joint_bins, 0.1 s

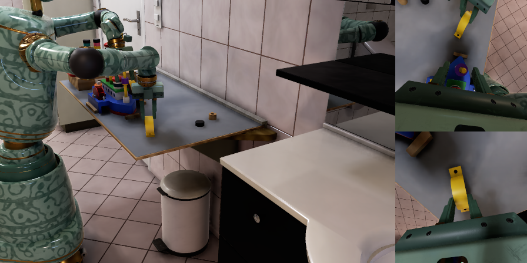R joints 125 73 -116 119 -119 97 -62, 458 -355 829, 0 -1 -100, 97 -23 0, 29. L joints 115 3 -89 103 -111 73 1, 423 -161 922, 7 -47 -88, -99 -15 0, 53. Torso joints 180. Base. Camera 100 -1590 1331, 38 83 -40, 91 -40 2

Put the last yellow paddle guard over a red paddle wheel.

128 128 128 128 128 128 128 57 130 128 130 127 130 130 127 123 128 128 128 128
